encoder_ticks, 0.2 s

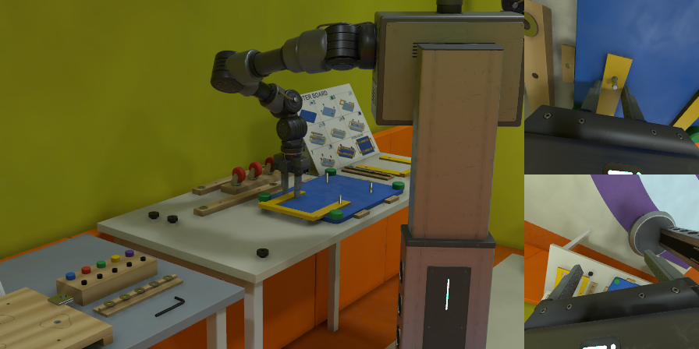R joints 128 34 -125 121 -65 20 -102, 461 -259 342, 0 0 -100, -100 -5 0, 110. L joints 66 60 -103 111 -61 -23 -79, 368 398 29, 0 0 -100, -57 -82 0, 35. Torso joints 854. Base. Camera -1859 338 727, 96 7 -28, 7 -100 0
3503,2438,628,3420,1312,2281,892,110,2795,2736,873,3312,1352,1786,1152,35,854,0,0,2048

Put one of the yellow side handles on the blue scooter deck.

3502,2438,628,3419,1312,2281,892,110,2795,2736,874,3311,1352,1787,1156,49,854,0,0,2048
